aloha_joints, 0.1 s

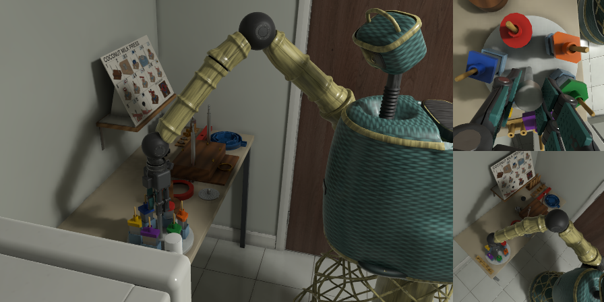R joints 136 -7 22 96 164 42 163, 752 28 151, 1 -1 -100, -76 64 -1, 31. Torso joints 582. Camera 427 1236 1005, 7 -89 -46, -100 -9 2
[2.375, -0.122, 0.379, 1.671, 2.861, 0.731, 2.840, 0.28, 0.582]

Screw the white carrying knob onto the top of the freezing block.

[2.370, -0.113, 0.387, 1.668, 2.845, 0.731, 2.843, 0.40, 0.582]
